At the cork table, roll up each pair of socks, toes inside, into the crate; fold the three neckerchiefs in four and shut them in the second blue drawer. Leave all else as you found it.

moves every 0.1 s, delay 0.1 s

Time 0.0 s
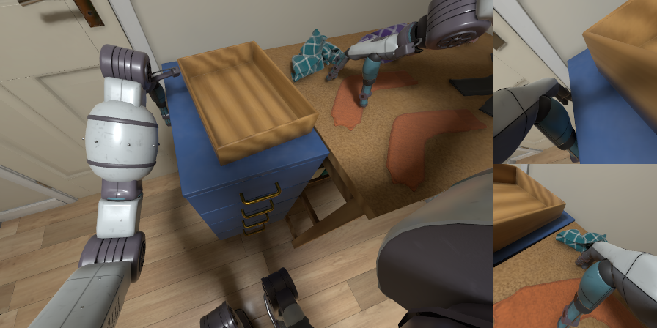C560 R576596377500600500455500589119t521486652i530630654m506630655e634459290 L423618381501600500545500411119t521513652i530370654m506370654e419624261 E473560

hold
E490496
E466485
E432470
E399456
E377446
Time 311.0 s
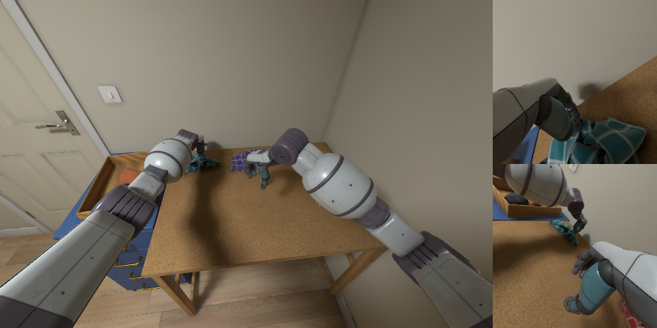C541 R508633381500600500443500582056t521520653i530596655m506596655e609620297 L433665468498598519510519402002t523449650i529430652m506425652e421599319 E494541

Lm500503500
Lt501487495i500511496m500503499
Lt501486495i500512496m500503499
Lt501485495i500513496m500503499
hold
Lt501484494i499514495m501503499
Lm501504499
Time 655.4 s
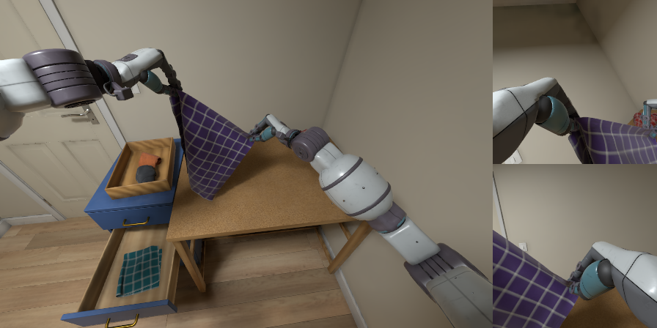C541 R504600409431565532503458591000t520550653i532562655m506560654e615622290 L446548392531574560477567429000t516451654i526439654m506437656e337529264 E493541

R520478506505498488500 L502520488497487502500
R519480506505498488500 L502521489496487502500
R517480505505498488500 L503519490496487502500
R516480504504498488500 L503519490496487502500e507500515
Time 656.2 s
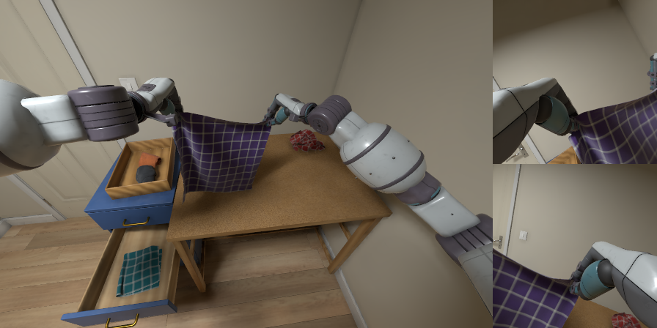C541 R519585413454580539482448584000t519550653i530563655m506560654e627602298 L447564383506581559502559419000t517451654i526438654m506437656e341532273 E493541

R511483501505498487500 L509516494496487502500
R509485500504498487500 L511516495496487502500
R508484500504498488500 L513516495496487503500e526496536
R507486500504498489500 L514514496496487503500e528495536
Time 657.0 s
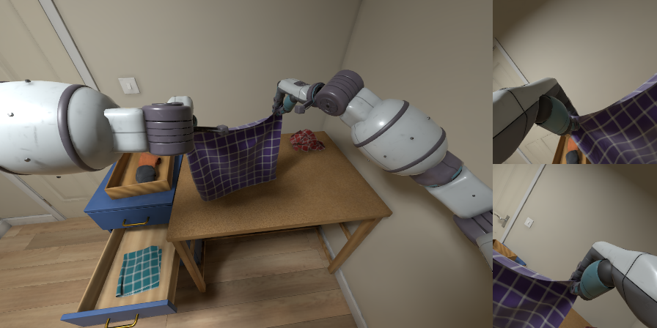C541 R526575413476585547463448577000t519550653i529562655m506560654e632589302 L454575379485585550525552419000t517451654i526437655m506437656e357531295 E493541

hold
R500500500
hold
L500500500
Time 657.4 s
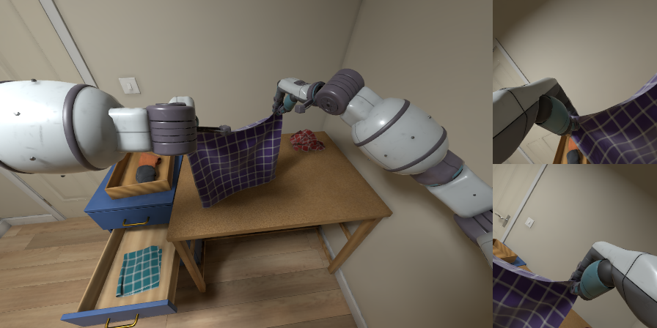C541 R526574413477585547463448577000t519550653i529562655m506560654e632588302 L454574379484585550525553419000t517451654i526437655m506437656e358531297 E493541

hold
L499501501
R500500500
hold
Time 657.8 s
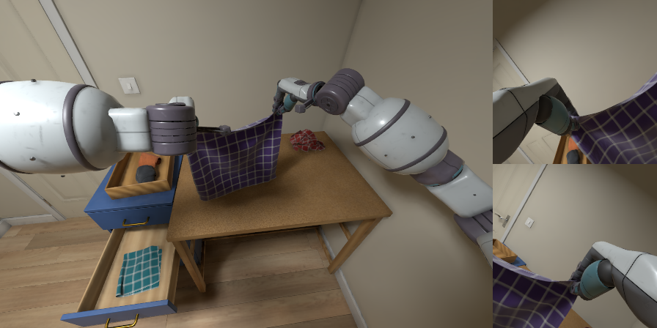C541 R526574413477585547463448577000t519550653i529562655m506560654e632588302 L454575379484585550525553419000t517451654i526437655m506437656e358531297 E493541

hold
hold
hold
hold
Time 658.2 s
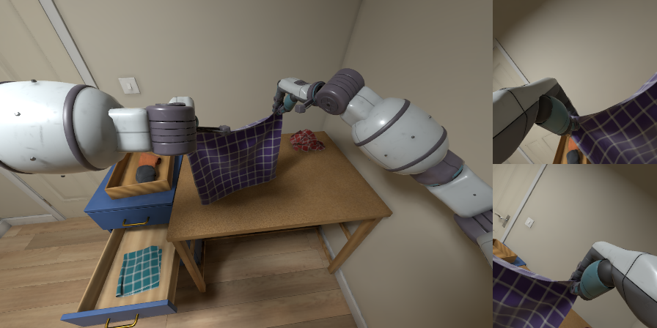C541 R526574413477585547463448577000t519550653i529562655m506560654e632588302 L454575379484585550525552419000t517451654i526437655m506437656e358532297 E493541

hold
hold
hold
hold
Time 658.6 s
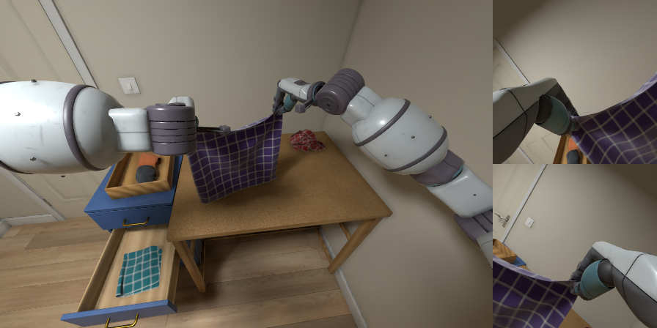C541 R526574413477585547463448577000t519550653i529562655m506560654e632588302 L454575379484585550525552419000t517451654i526437655m506437656e358532297 E493541

hold
hold
hold
hold
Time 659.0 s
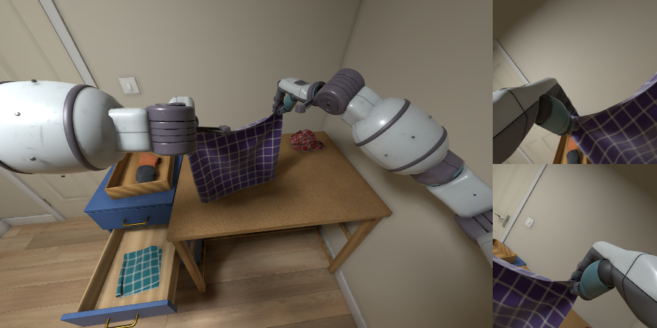C541 R526574413477585547463448577000t519550653i529562655m506560654e632588302 L454575379484585550525552419000t517451654i526437655m506437656e358532297 E493541

hold
hold
hold
R500501500500500499500 L500501500
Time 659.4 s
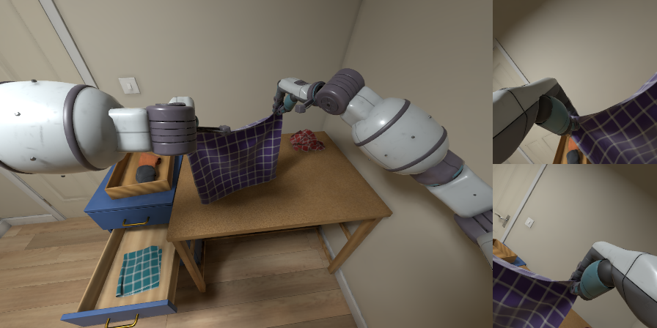C541 R526574413477585547463448577000t519550653i529562655m506560654e632588302 L454575379484585550525552419000t517451654i526437655m506437656e358532297 E493541

R500507502499500499500 L499504500498499499500
R500515504498500499500 L498508501497497499500
R499521507497501498500 L496512504497496498500
R498522510497501497500 L495514507496496498500
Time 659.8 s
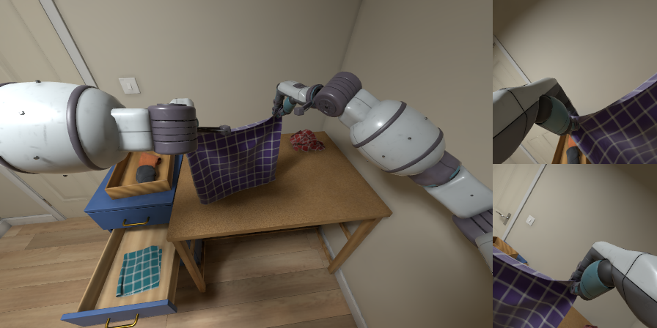C541 R526578414478586545462450578000t519550653i529562655m506560654e632589303 L454577379484586548527550418000t517451654i526437655m506437656e358532297 E493541

R496518515497500497500 L492514512496497499500
R493514518497500498500 L490511516496499499500e499501499
R491511522496500498500 L489511521497500499500e497501497
R488510524496500498500 L487509525497500499500e498502498
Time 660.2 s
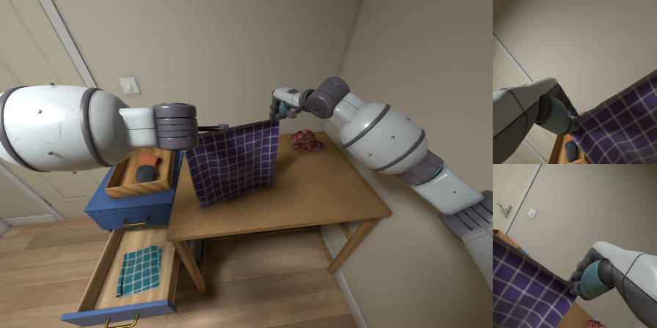C541 R524586420481589541461455580000t519550653i529563655m506560654e627591306 L450582384484589542531545416000t518450654i526437655m506437656e359535298 E493541

R487508526497500498500 L486510527497500499500e499503499
R486512526497500498500 L486512527496500498500e499504499
R488510525498501499500 L487512525497500498500e500505500
R489511523498501499500 L488512523498500499500e500505500
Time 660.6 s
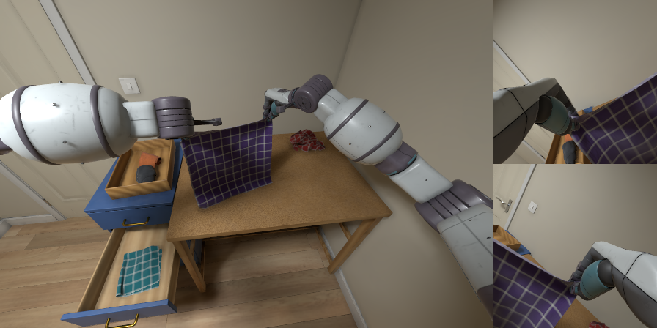C541 R519590431483591536460460582000t519550653i529563655m506560654e618591314 L446587395486592538532540414000t518450654i526437655m506437656e359536298 E493541

R490515521498500499500 L489515521498501499500e501507502
R490513521499500499500 L489514522498500499500e501506502
R490517521499500499500 L489516521498500499500e502507503
R489515521499500499500 L490516521e503507503
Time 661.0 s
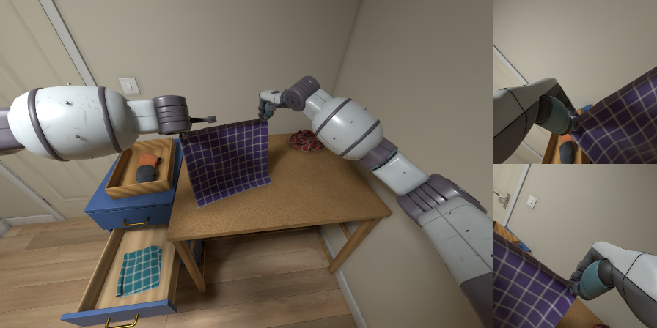C541 R515596439484593534460463584000t519550653i529563655m506560654e610591319 L441593404487593534532537413000t518450654i526437655m506437656e359538298 E493541

R490516521498500499500 L490517520498501499500
R490517520498500499500 L490517520498500499500
R491518520499500499500 L490517520
R491517519 L490518519
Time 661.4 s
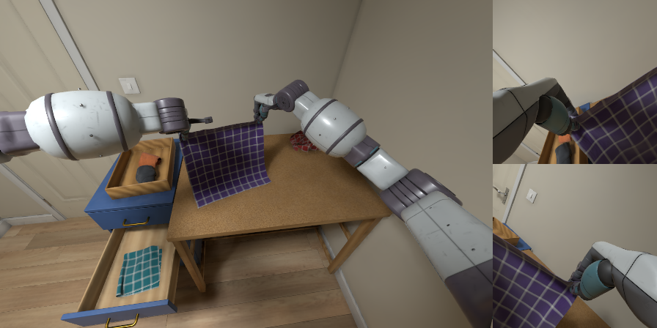C541 R511603448485594531459466585000t519550653i529563655m506560654e602591324 L437599412488594532532534412000t518450654i526437655m506437656e360541300 E493541

R491518519 L490518519500500500500e504507504
R491518519 L490518519e505506505
R492519518 L491519518e505507505
R492519518 L491521518
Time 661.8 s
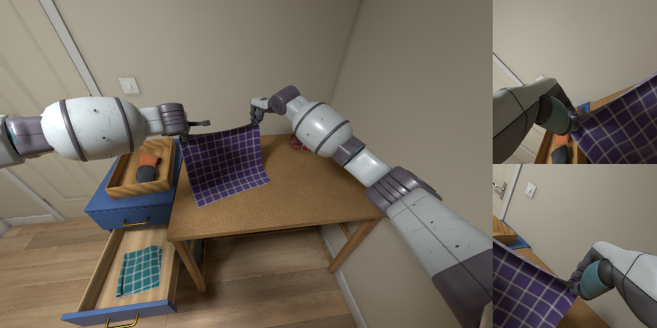C541 R507610456485594531459466585000t519550653i529563655m506560654e594592327 L434607420488594532533534412000t518450654i526437655m506437656e362544302 E493541

R492520518 L490520518
R491519518 L490519518
R491520517e481498507 L490520517
R491519517 L491520517
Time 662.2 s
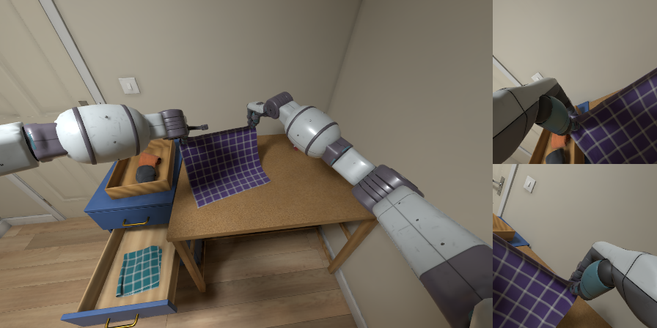C541 R503618463485594531459466585000t519550653i529563655m506560654e587593330 L430615427489594532533534412000t518450654i526437655m506437656e365548304 E493541

R492519518 L491519518
R492520518 L491520518e508508507
R492521518 L491521518
R492519518 L491519518
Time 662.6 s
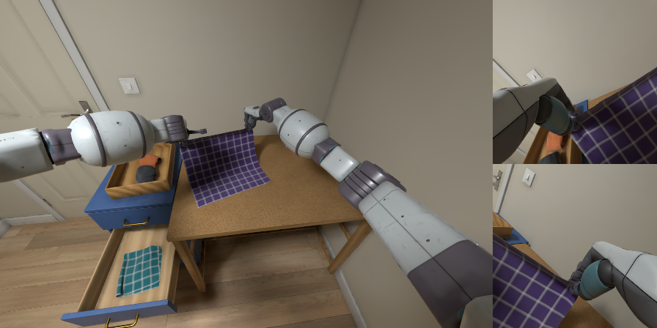C541 R500626470485594531459466585000t519550653i529563655m506560654e578592333 L427623435489594532533534412000t518450654i526437655m506437656e368552306 E493541

R491519518 L490519517
R492518518 L490519517
R491520517 L491520517
R492520517 L491519517e512508507
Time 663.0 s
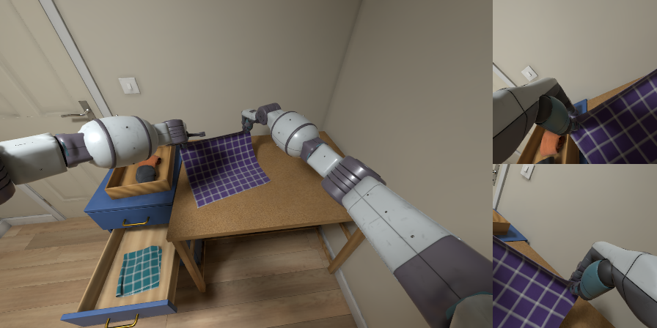C541 R496633478485594531459466584000t519550653i529563655m506560654e567591336 L423631442489594532533533412000t518450654i526437655m506437656e372557309 E493541

R493516514 L493516514
R496510510 L495511510
R499507504 L497507504
L499502501
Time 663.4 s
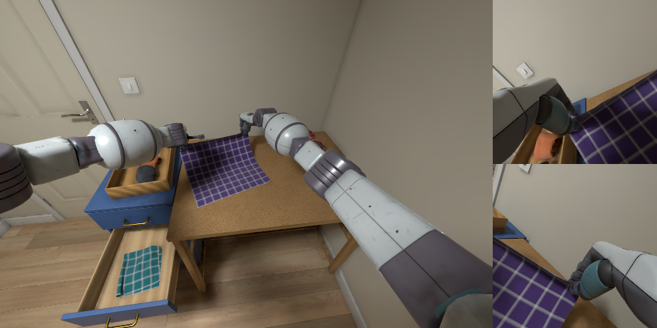C541 R494640483485594531459466585000t519550653i529563655m506560654e554587338 L420637447489594532533534412000t518450654i526437655m506437656e376560311 E493541

hold
R500499500
hold
hold
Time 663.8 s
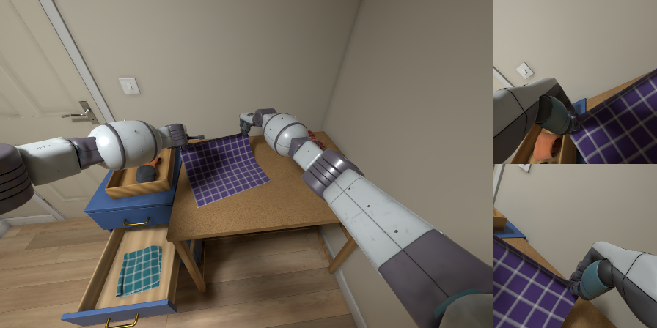C541 R494640483485594531459465584000t519550653i529563655m506560654e553587339 L420637448489594532533534412000t518450654i526437655m506437656e376561312 E493541

hold
hold
hold
R502497494 L501497494
R503493488 L503494488501499501500
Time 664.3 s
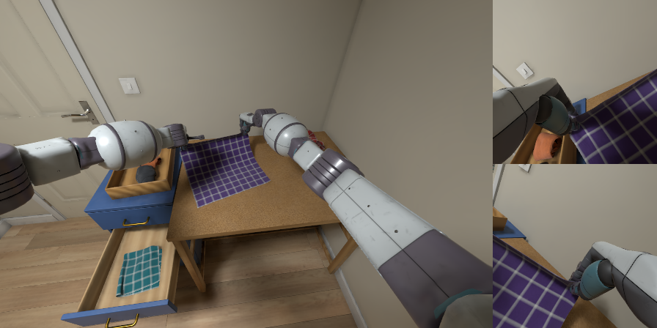C541 R494640483485594531459465584000t519550653i529563655m506560654e553587339 L420637447489594532533534412000t518450654i526437655m506437656e376561312 E493541

R506491481501500500500 L505491481502498501500
R507490476502500501500 L507491477502498502500
R508492474502500501500 L508493476502498502500e489496492
R508495475502500502500e537517485 L509496476502498501500e491496493
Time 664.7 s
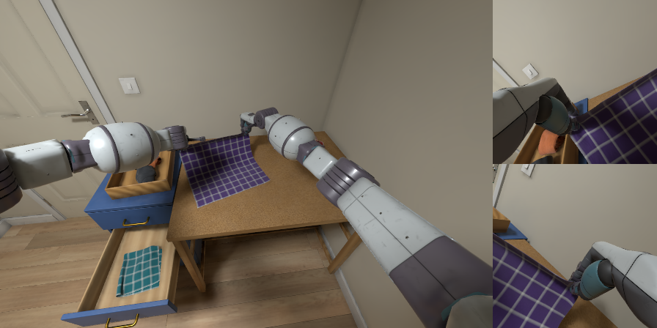C541 R495637476485593533460464584000t519550653i529563655m506560654e566593335 L422634441487593534534537413000t518450654i526437655m506437656e372560309 E493541

R508498476502500502500 L509499477502498501500e491499493
R509501476503500502500 L510502476502499501500e492502493
R510503476503500501500 L511504475503500502500e493504493
R512503477503500501500 L512503476503500502500
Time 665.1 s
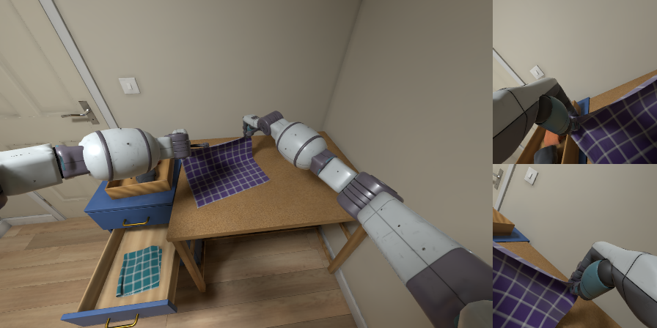C541 R499635466483592536461460583000t519550653i529563655m506560654e579600328 L426633431484592537535540415000t518450654i526437655m506437656e368560306 E493541

R512504477503499502500 L513505476503500502500
R512506478503499502500 L512508476502500501500
R511507479 L512509477502500501500e497506496
R509507480502500501500 L511509479503500501500e498505497
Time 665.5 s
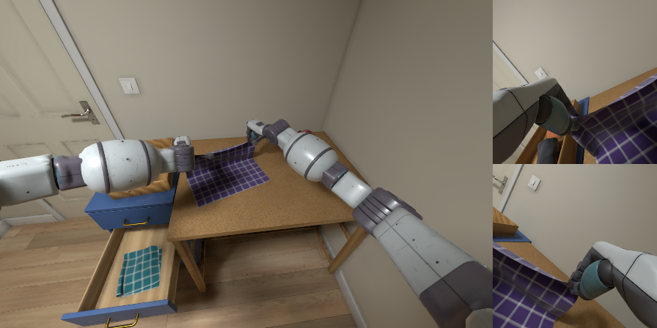C541 R503637457481589541461455581000t519550653i529563655m506560654e589607321 L430635421482589541534545417000t518451654i526437655m506437656e366563303 E493541

R510511481502500501500 L510512479503500501500
R509515481503500502500 L510516479502500501500
R509515482503500502500 L510516480502500501500
R509516482502500501500 L510517481502500502500e503511500
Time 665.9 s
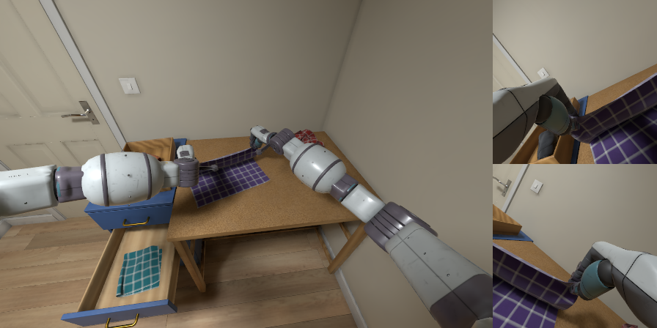C541 R507641450480588544462452579000t519550653i529562655m506560654e596613313 L435640413481587545533549419000t518451654i526437655m506437656e365566301 E493541

R509517483502500501500 L509518481502500502500e503511500
R509518483502500501500 L510518482502500501500e504512500
R508518483502500501500 L509519481502500501500e503514499
R507517483502500501500 L508518482502500501500e504513499
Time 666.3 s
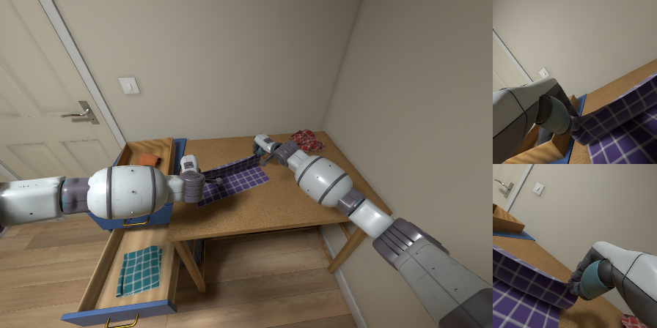C541 R511647442478586546463449578000t519550653i529562655m506560654e601619305 L438646405480586548532552421000t518451654i526437655m506437656e366571301 E493541

R508517484502500501500 L508518482502500501500e504514499
R508516484503500501500 L509518482502500501500e505514499
R508519483 L509520482502500501500e506515499
R508519484502500501500 L509519483502500501500e506514499
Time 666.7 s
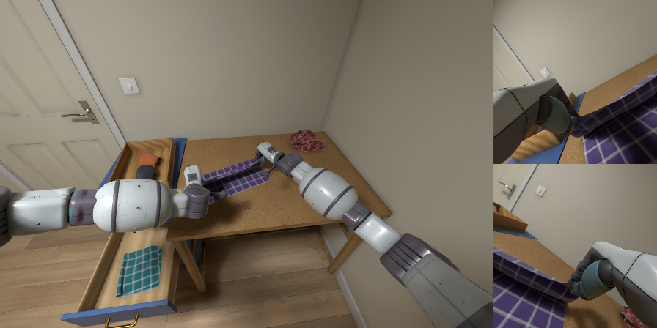C541 R514654435477584549464446576000t519550653i529562655m506560654e604625297 L442654398479584550532555422000t518451654i526437655m506437656e368576300 E493541

R508517485 L508518483e506513499
R508520484 L508520482e506514499
R508519485 L508519483e505514499
R507519485 L508518484e506513499
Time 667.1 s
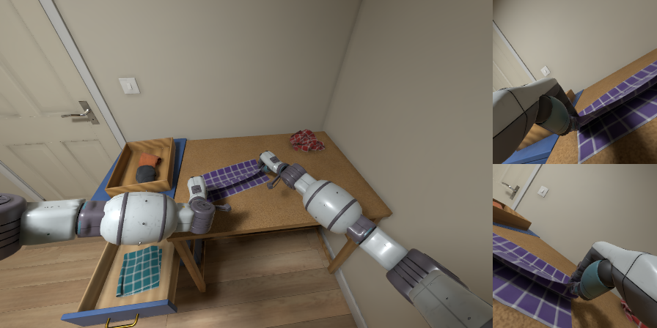C541 R517661429476583551465444575000t519550653i529562655m506560654e606630289 L445662391478583552531556423000t518451654i526437655m506437656e370582300 E493541

R506515487 L507516487
R505510491 L504509491
L502505495
hold
